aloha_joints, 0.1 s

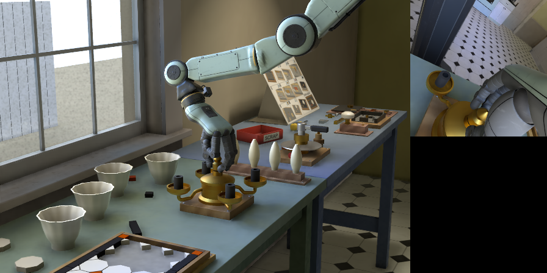R joints 27 38 39 15 -111 -156, 531 -189 923, 1 1 -100, -64 76 0, 28, tips 19 33 148, 31 79 150, 8 80 150, -14 49 80. Torso joints 844. Base. Camera 712 1388 1377, -9 -97 -23, -100 10 0
[0.465, 0.671, 0.677, 0.266, -1.937, -2.720, 0.24, 0.019, 0.033, 0.148, 0.031, 0.079, 0.150, 0.008, 0.080, 0.150, -0.014, 0.049, 0.080, 0.844, 0.000, 0.000, 0.000]

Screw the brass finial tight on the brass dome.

[0.401, 0.706, 0.612, 0.113, -1.953, -2.957, 0.24, 0.019, 0.032, 0.148, 0.031, 0.079, 0.150, 0.008, 0.080, 0.150, -0.014, 0.048, 0.079, 0.844, 0.000, 0.000, 0.000]
